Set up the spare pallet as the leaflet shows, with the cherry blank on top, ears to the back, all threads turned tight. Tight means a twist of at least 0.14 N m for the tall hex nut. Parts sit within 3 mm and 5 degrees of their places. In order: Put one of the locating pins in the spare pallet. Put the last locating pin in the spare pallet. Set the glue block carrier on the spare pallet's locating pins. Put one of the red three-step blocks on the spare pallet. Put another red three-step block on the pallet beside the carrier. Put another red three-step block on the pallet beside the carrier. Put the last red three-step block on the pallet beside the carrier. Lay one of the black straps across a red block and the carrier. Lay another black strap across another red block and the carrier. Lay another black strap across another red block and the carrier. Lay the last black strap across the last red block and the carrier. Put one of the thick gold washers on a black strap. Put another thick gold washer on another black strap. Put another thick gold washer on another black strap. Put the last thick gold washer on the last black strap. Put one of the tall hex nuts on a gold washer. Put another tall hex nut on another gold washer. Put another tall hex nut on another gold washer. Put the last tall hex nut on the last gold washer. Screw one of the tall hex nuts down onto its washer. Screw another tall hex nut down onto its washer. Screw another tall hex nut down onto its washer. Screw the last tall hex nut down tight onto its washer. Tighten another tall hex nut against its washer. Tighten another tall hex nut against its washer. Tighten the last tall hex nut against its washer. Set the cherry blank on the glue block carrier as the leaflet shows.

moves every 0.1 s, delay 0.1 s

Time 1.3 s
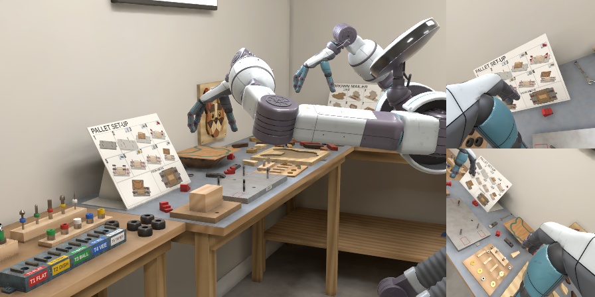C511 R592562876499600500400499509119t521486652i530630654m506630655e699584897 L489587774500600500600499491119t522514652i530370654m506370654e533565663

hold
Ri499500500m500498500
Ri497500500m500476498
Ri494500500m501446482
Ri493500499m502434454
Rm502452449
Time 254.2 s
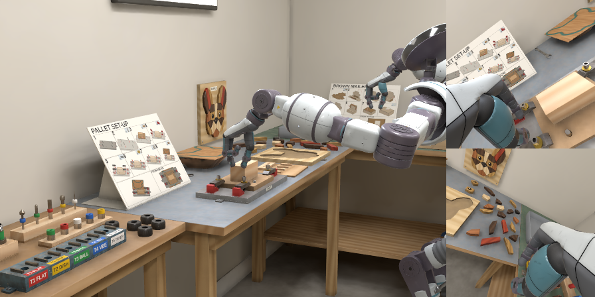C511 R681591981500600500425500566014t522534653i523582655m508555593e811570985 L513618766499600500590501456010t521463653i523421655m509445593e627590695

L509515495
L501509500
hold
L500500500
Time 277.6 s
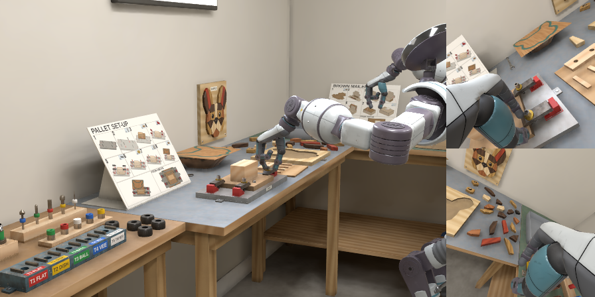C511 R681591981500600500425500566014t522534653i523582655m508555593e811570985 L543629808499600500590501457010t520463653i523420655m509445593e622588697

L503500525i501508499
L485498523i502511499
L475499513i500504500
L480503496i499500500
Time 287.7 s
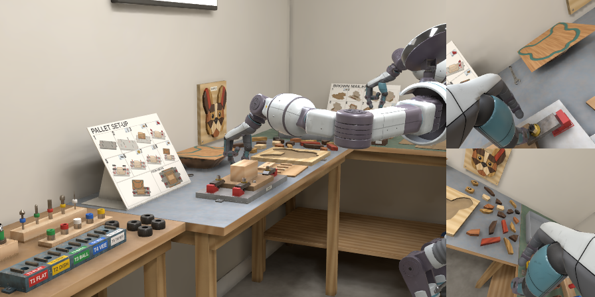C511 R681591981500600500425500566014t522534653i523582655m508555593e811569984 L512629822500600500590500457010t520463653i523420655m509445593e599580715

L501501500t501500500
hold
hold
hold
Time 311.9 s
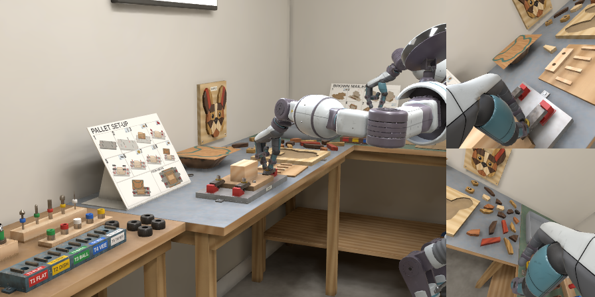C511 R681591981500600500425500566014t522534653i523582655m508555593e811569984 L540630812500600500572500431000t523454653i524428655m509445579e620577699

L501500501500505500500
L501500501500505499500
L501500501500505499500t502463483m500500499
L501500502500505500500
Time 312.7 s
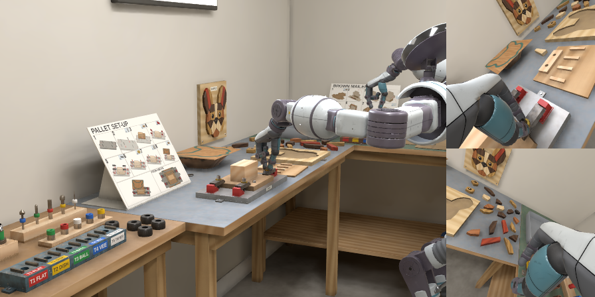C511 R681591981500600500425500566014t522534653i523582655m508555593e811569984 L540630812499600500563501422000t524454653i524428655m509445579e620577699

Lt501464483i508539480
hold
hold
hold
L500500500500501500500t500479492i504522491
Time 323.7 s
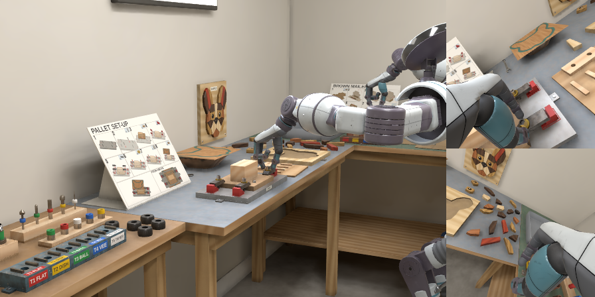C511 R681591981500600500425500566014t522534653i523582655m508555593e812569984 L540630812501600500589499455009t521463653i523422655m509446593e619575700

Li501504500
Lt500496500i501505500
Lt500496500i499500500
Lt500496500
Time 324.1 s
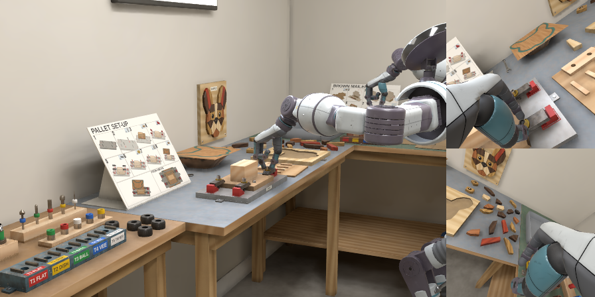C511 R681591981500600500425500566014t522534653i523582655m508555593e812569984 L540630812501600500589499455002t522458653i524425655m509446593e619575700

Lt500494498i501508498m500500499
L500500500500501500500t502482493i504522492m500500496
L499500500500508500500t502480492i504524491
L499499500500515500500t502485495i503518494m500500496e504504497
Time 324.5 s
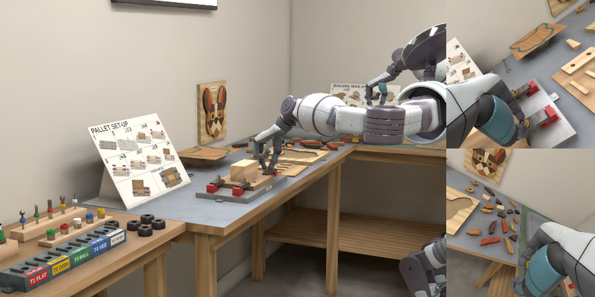C511 R681591981500600500425500566014t522534653i523582655m508555593e812569984 L540630812501600500589499454000t521455653i524427655m509445590e619575699

L500499500500518500500t503483494i503518493m500500496
L500499500500519500500t503479493i504522492m500500496
L500499500500520500500t503475491i505525490m500500496
L500499500500519500500t502474489i505527488m500500496
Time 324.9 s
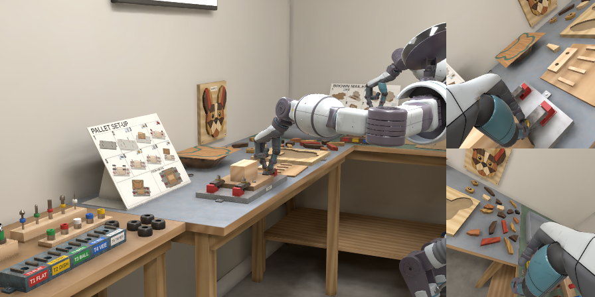C511 R681591981500600500425500566014t522534653i523582655m508555593e812569984 L540630812500600499574499432000t523455653i525427655m509445586e620576699

L500500500500517500500t501473488i503529487m500500496
L500500501500515499500t501469487i501532485m500500496
L500499500500514499500t503466485i505535483
L499500500500513499500t503465484m500499498
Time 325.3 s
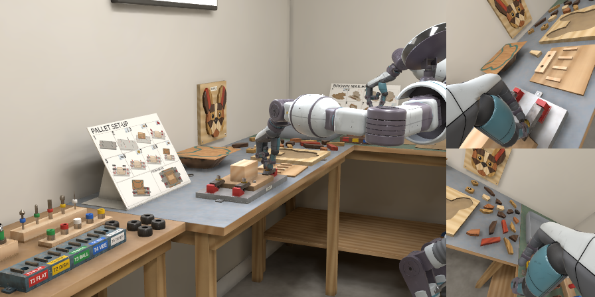C511 R681591981500600500425500566014t522534653i523582655m508555593e812569984 L540630813500600500556499417000t523455653i525428655m509445581e619575699

L499500500500513500500
L500500500500513500500m500499499
L500500500500510500500
L500500500500507499500
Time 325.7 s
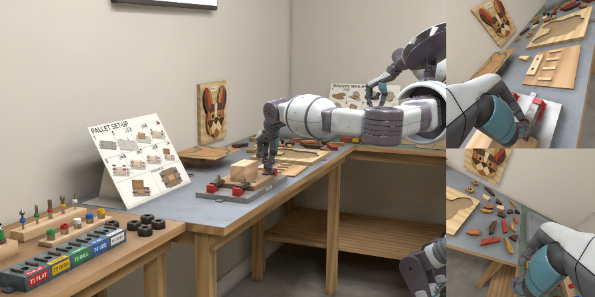C511 R681591981500600500425500566014t522534653i523582655m508555593e812569984 L540630813500600500540500408000t525455653i524428655m509444579e618576700

L500500500500505499500t499465484i507536482
L500500500500505500500
L500500500500505500500
L500500500500505500500
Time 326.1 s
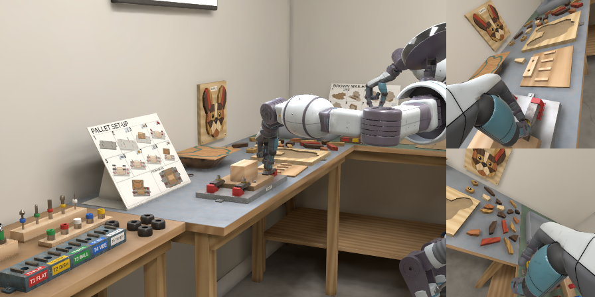C511 R681591981500600500425500566014t522534653i523582655m508555593e812569984 L539629813500600500533500406000t526454653i524428655m509444579e617576701

L500500500500499500500
Lt497465484
hold
hold
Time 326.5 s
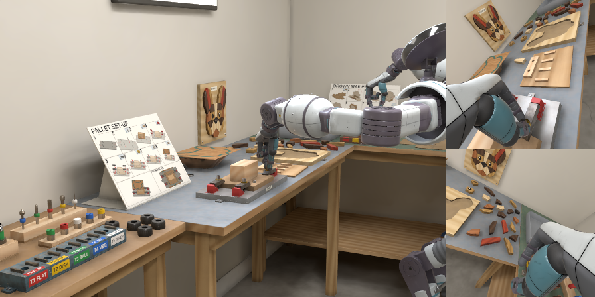C511 R681591981500600500425500566014t522534653i523582655m508555593e812569984 L539629813500600500534500406000t527454653i524428655m509444579e617576701

hold
Lt497474489i505528488
L500500500500501500500t499491497i502510497
Lt500501500i499500500
Li499500500
Li500500499
L500499500t499500500i500500499
L500491500t500502500i500498500
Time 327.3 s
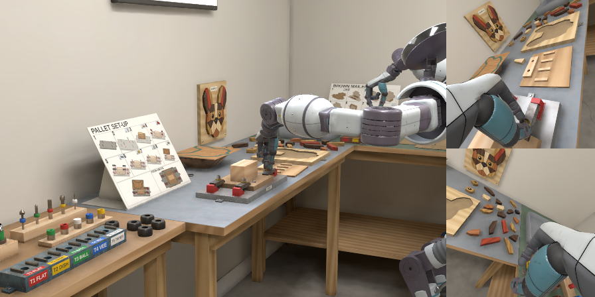C511 R681591981500600500425500566014t522534653i523582655m508555593e812569984 L539629813500600500533500406002t527457653i524425655m509444579e617576701

L499480498500499500500t499504500i499496500
L495470488500493500500
L490466475500486500500t498504500i500498500m500502504
L484470463500477500500t497502500m500501504e520499488
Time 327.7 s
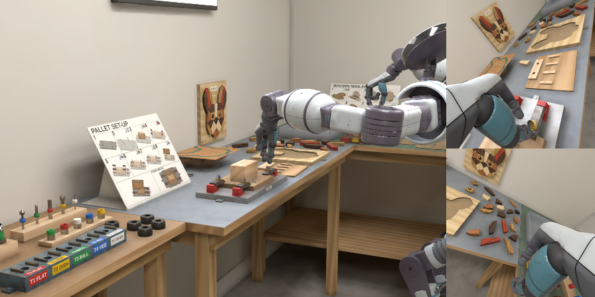C511 R681591981500600500425500566014t522534653i523582655m508555593e812569984 L538621810500600500539500408007t526460653i523421655m509444579e617575700

L481478456500470500500t496501500m500501509
L479486453500466500500m500500506
L478492452500465500500
L478497451499465501500m500500503e521494490
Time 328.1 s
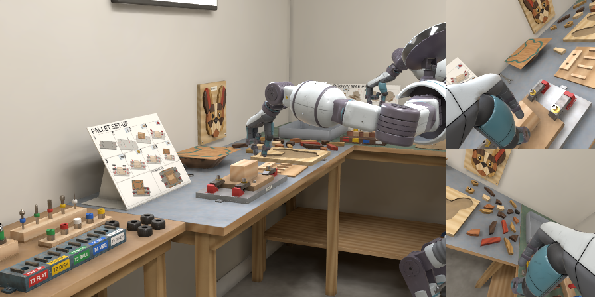C511 R681591981500600500425500566014t522534653i523582655m508555593e812568984 L530612791501600501574500432008t522462653i524421655m509446587e627574695

L478502450499466501500t499500500e516496493
L478507451499466501500m500500503e512496495
L479513453499467500500m500500503e508493497
L482521460499474500500e505496498
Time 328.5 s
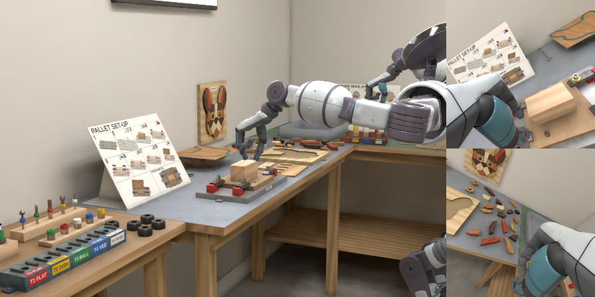C511 R681591981500600500425500566014t522534653i523582655m508555593e812568984 L521613771500600501597500475008t521462653i524421655m509446590e633572692

L486526468499482501500
L491524481499490501500
L496519491
L499510499
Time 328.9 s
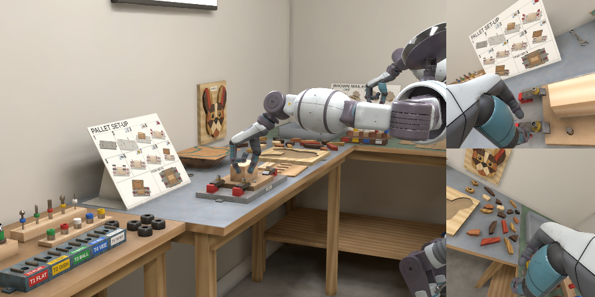C511 R681591981500600500425500566014t522534653i523582655m508555593e812568984 L516622760500600500600500498008t521462653i524421655m509446592e635570691

hold
hold
hold
L501503505500497500500
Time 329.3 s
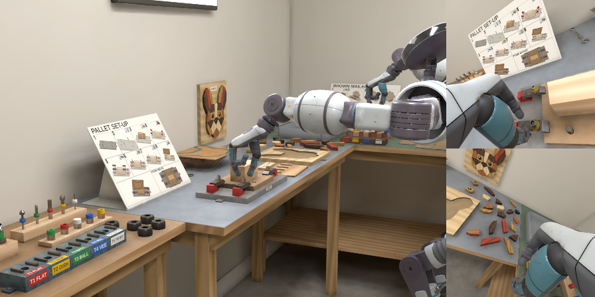C511 R681591981500600500425500566014t522534653i523582655m508555593e812568984 L516624760500600500600500498008t521462653i524421655m509446592e635570691

L501507510500494500500
L501510511500495500500
L500511507500497500500
L500510503
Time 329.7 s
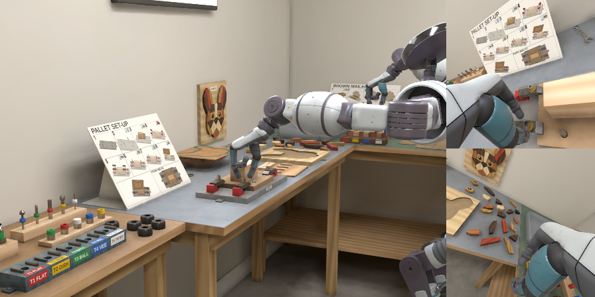C511 R681591981500600500425500566014t522534653i523582655m508555593e812568984 L516627763500600500600500504008t521462653i524421655m509446592e633570692

L500508500
hold
hold
hold
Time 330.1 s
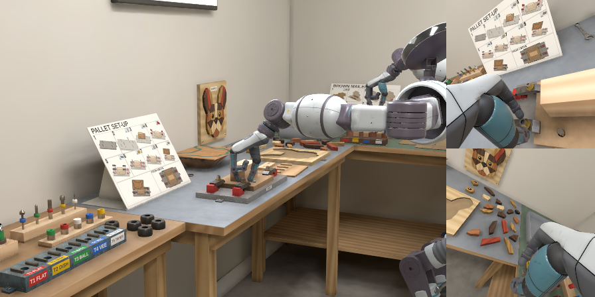C511 R681591981500600500425500566014t522534653i523582655m508555593e812568984 L516630763500600500600500505008t521462653i524421655m509446592e633570692

Lt500497500i500503500
Lt500495500i500505500
Li500505500
Lt500496500i501505500
Lt500496500i500501500
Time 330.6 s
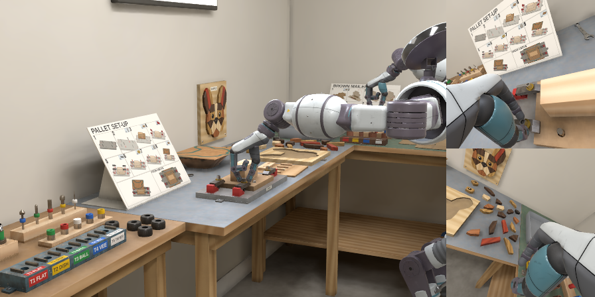C511 R681591981500600500425500566014t522534653i523582655m508555593e812568984 L516630763500600500600500505002t521458653i524425655m509446592e633570692

Lt500496500
Lt501488496i502514495m500500499
L500500500500501500500t503475490i505528489m500500496
L500500501500508500500t505465483i508538481
L500500501500515500500i507536482m500500496e506504497
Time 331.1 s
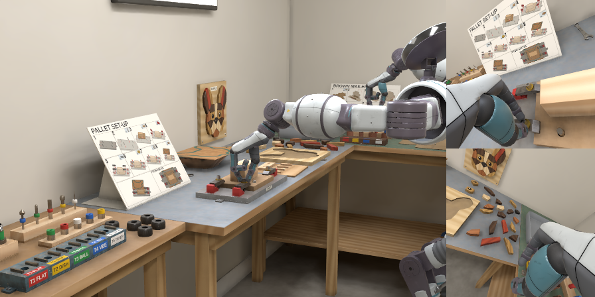C511 R681591981500600500425500566014t522534653i523582655m508555593e812568984 L516630763500600500600500503000t521455653i524428655m509446590e633570692

L500500501500519500500i507536482m500500496
L500499501500519500500m500500496
L500500501500519500500m500500496
L500500502500519500500
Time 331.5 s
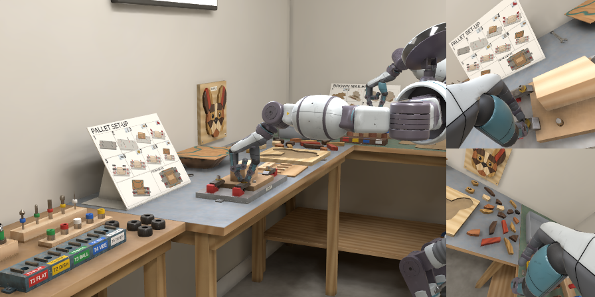C511 R681591981500600500425500566014t522534653i523582655m508555593e812568984 L516630763500600499597500477000t522454652i524428655m509446585e635571691

L500500502501517500500m500500496
L500500502501515499500
L500500502500511499500
L501500502500507500500t502466484m500499498
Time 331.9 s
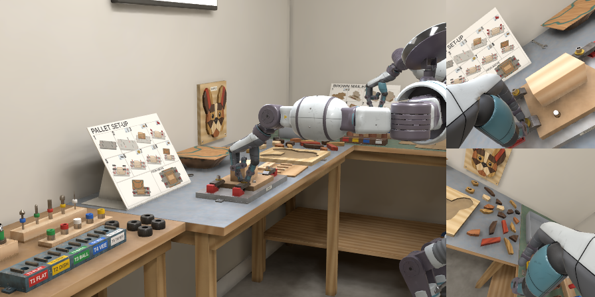C511 R681591981500600500425500566014t522534653i523582655m508555593e812568984 L516630763500600500590500456000t524454652i524428655m509446581e635571691

L501500502500505500500
L501500502500505499500e499505500
L501500502500505499500
L501500502500504499500
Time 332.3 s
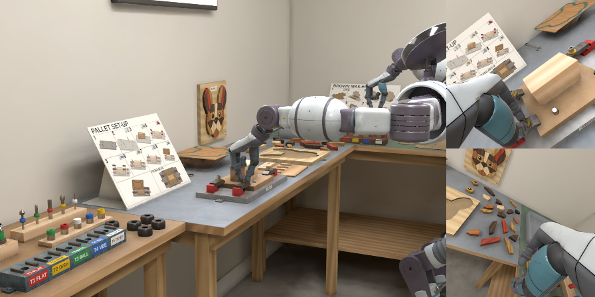C511 R681591981500600500425500566014t522534653i523582655m508555593e812569984 L516630763499600500586500449000t523454652i524428655m509445579e635572691

L501500502500504500500
L501500502500505500500
L501500502500505499500
L501500502500505499500
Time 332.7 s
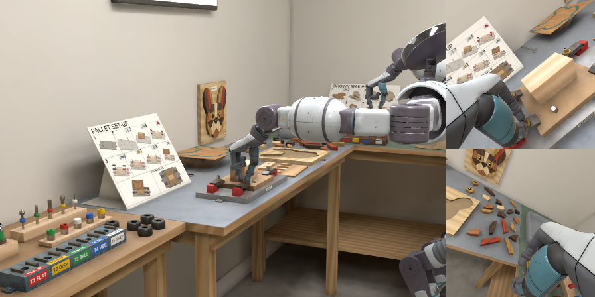C511 R681591981500600500425500566014t522534653i523582655m508555593e812569984 L516630763499600500583501444000t523454652i524428655m509445579e635573691

L501500502500505499500
L501500502500505500500
L501500502500505499500
L501500502500505499500
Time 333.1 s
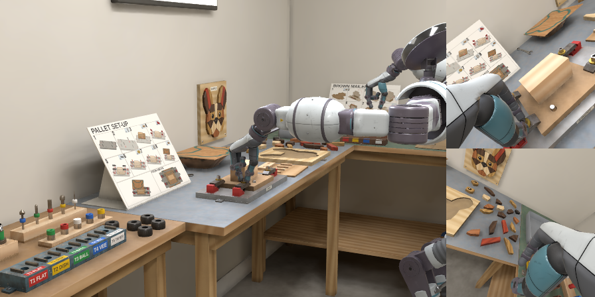C511 R681591981500600500425500566014t522534653i523582655m508555593e812569984 L516630763499600500579501439000t524454652i524428655m509445579e634573692

L501500503500504499500
L501500503500504500500
L500500500500499500500
Lt500466484i507537482
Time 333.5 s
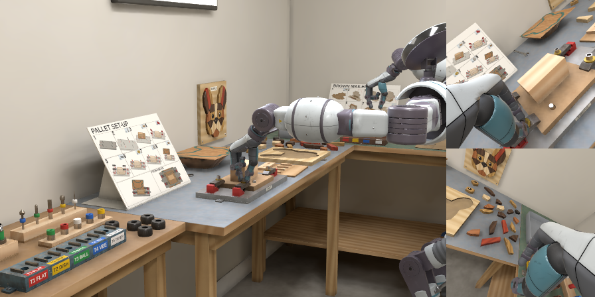C511 R681591981500600500425500566014t522534653i523582655m508555593e812569984 L516630763499600500576501435000t524454653i524428655m509445579e633574692

hold
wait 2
L501500501500501500500t499475490i505527488
Lt499493498i501508498
Lt500501500i500499500
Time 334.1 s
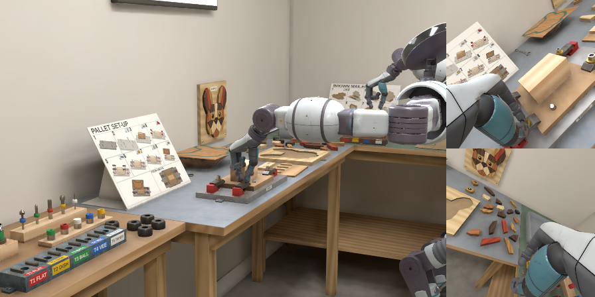C511 R681591981500600500425500566014t522534653i523582655m508555593e812569984 L516630763499600500577501436000t524454653i524428655m509445579e633573692

hold
Lt500500499
L500499500t500500499i500500499
L500494500t500503500i500498500
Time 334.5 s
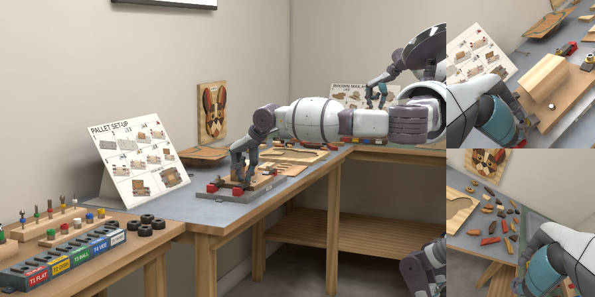C511 R681591981500600500425500566014t522534653i523582655m508555593e812569984 L516630763499600500577501436001t524457653i524425655m509445579e633573692

L500488500500498500500t499506500i499495499m500502504
L500487499500491500500t498505501i499495500m500500505
L500489498500484499500i500498500m500500505
L499493497500481499500m500500508
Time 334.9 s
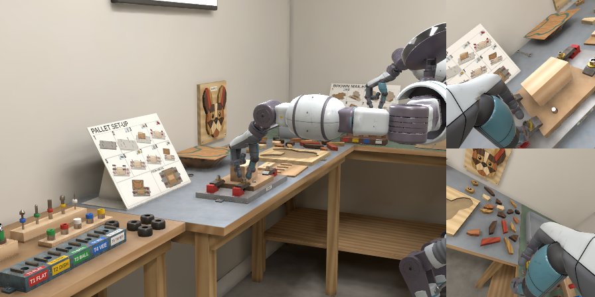C511 R681591981500600500425500566014t522534653i523582655m508555593e812569984 L516626763499600500580501440008t523462653i523421654m509446582e634572692

L498495496500482500500e503497499
L499499496500487500500m499500506e503498499
L500503497500494500500e502500499
L500504498500498500500m500500503
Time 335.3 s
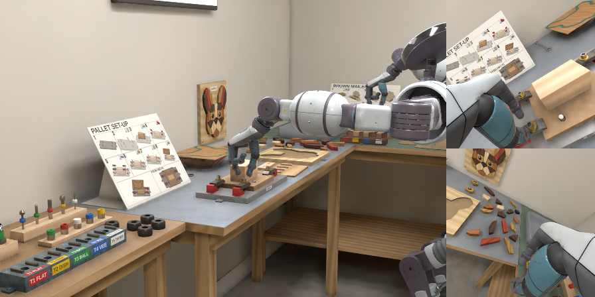C511 R681591981500600500425500566014t522534653i523582655m508555593e812569984 L515624762500600500592500461009t522463653i524421655m509446590e635570691

hold
Lm500500501
hold
L500500501
L501502504500502500500
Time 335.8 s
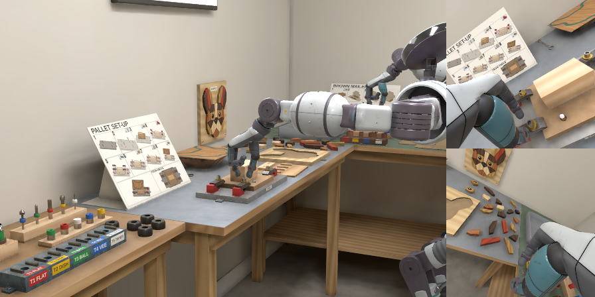C511 R681591981500600500425500566014t522534653i523582655m508555593e812568984 L515625761500600500593500463009t522463653i524421655m509446593e635570691

L502505506500503500500
L502509506
L501510504500501500500
L501509502500501500500
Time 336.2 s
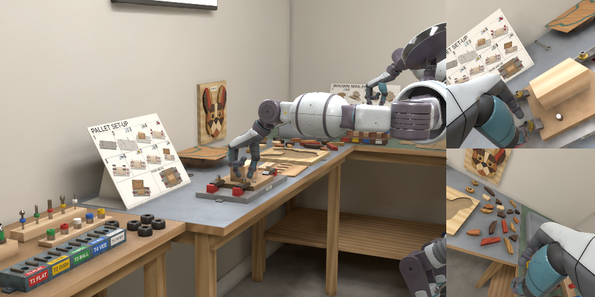C511 R681591981500600500425500566014t522534653i523582655m508555593e812568984 L516627763500600500592500460009t522463653i524421655m508446593e635570691

L500506500
hold
hold
hold
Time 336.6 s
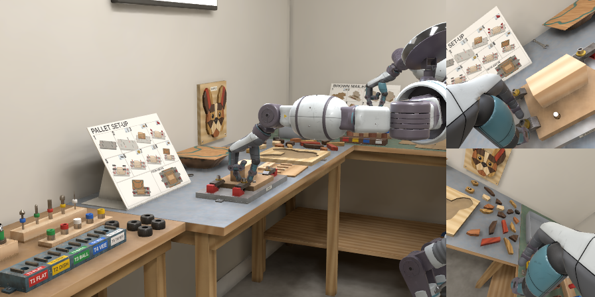C511 R681591981500600500425500566014t522534653i523582655m508555593e812568984 L516629764500600500591500459009t522463653i524421655m508446593e635570691

Lt500496500i500503500
Lt499495500i500504500
Lt499495500i500504500
Lt500495500i501504500
Lt500495500i500504500
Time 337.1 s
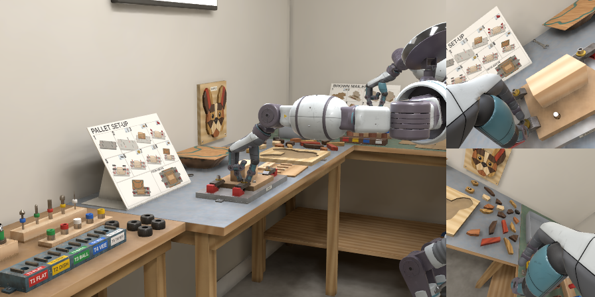C511 R681591981500600500425500566014t522534653i523582655m508555593e812568984 L516629764500600500591500459002t521458653i524425655m508446593e635570691

Lt500499500i500501500
Lt501487495i502513495m500500498
L500501500500501500500t503473489i505526489m500501496
L500501500500508500500t505463483i507535483
L500500500500515500500t505465484m500500496
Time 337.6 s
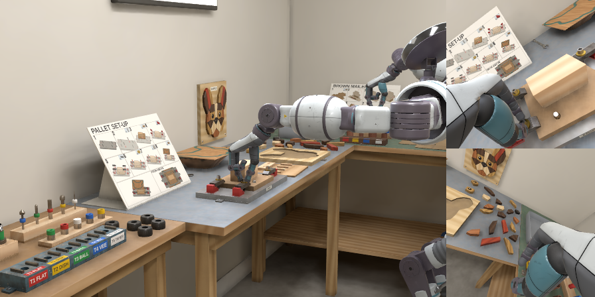C511 R681591981500600500425500566014t522534653i523582655m508555593e812568984 L516629764500600500591500459000t521455653i525428654m508446591e635570691

L500500501500519500500i505535483m500500496
L500500500500520500500m500500496
L500500500500520500500m500500496e492510503
L500500501500519499500
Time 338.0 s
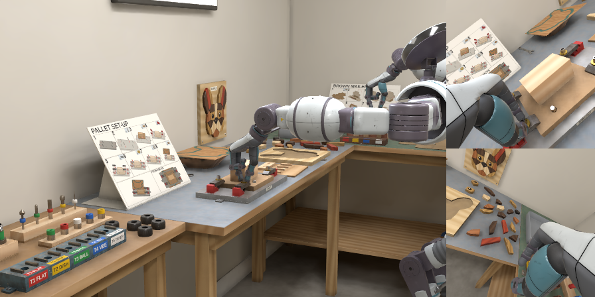C511 R681591981500600500425500566014t522534653i523582655m508555593e812568984 L516629763500600500579500438000t523454653i524428655m508446586e634572692

L500500502500517499500t501466484m500500496
L500500502500515499500
L501500502500511499500t499466484m500499497
L501500502500507500500
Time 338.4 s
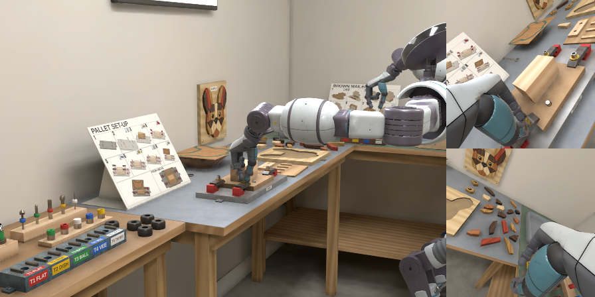C511 R681591981500600500425500566014t522534653i523582655m508555593e812569984 L515629763500600500562500421000t526454653i524427655m509446581e630575693

L501500502500505500500
L501499500500499500500t498466484i507536482m500499498
hold
L501500501
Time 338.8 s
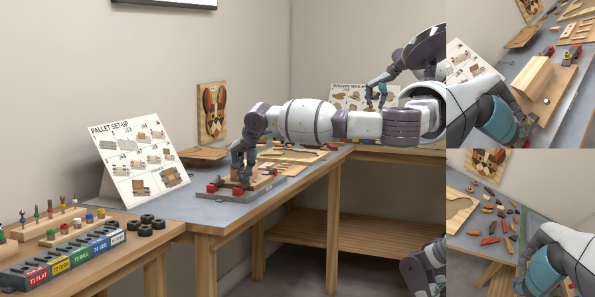C511 R681591981500600500425500566014t522534653i523582655m508555593e812569984 L515629763500600500557501418000t526454653i524427655m509445580e629575694

hold
Lt497466485
L501499501500502499500
L500499502500506499500
L500500502500510500500t496466484
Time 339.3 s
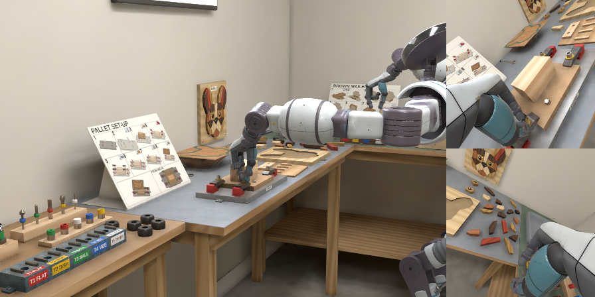C511 R681591981500600500425500566014t522534653i523582655m508555593e812569984 L515629763500600501558501419000t526454653i524427655m509444578e629575694

L501500502500512500500
L501500502500511500500
L505500499499507499500t508485493i506532484
Li506530485
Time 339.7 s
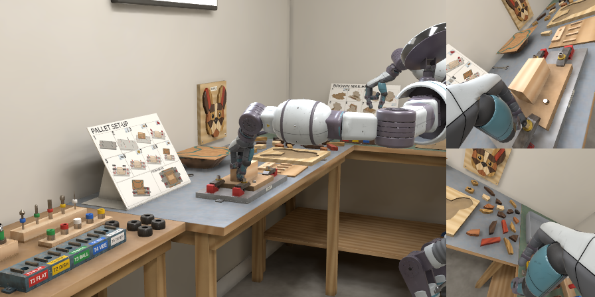C511 R681591981500600500425500566014t522534653i523582655m508555593e812569984 L514630765499600501545501411000t516435645i525433653m509444578e626576696

Lt506519509i499494502m500501504
L505500498t506516508i499495501m500502515
Lt506512507
Lt508498500i502515495m500500508
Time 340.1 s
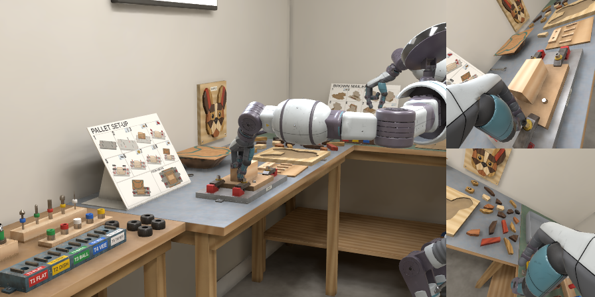C511 R681591981500600500425500566014t522534653i523582655m508555593e812569984 L514629764499600501543501410000t514438647i525429655m508445580e625576696

Lt509482492i505530488m500499497
L500500500500500500500t510473486i507538482m500500496
Lt509479489i507534483m500500496
Lt508483492i505529486m500500496
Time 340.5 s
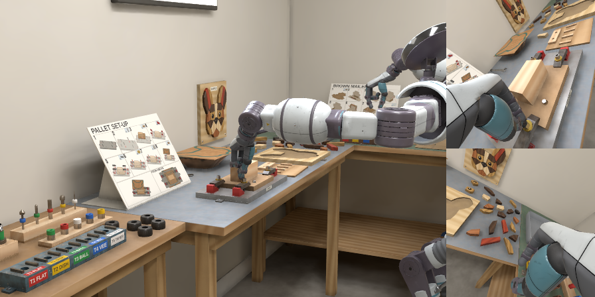C511 R681591981500600500425500566014t522534653i523582655m508555593e812569984 L515628764499600501543501410000t517439648i525431654m509445589e625576696

Lt508487494i504524489
Lt508491497i503520492m500500496
Lt508493498i503518493
L500498497t508499500i503512496m500500499
